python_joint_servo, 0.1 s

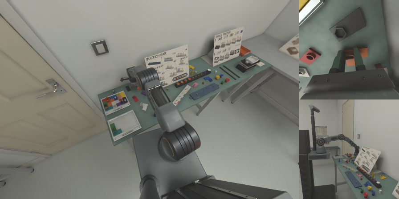R joints -9 72 57 0 51 -71, 646 87 22, 0 0 -100, 99 -17 0, 26. Torso joints 571. Base. Camera 7 146 785, 52 -16 -84, -30 -95 0
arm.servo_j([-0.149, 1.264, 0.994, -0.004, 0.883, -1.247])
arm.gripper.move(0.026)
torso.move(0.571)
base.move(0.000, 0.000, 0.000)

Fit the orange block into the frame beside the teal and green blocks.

arm.servo_j([-0.150, 1.253, 1.007, -0.004, 0.881, -1.246])
arm.gripper.move(0.000)
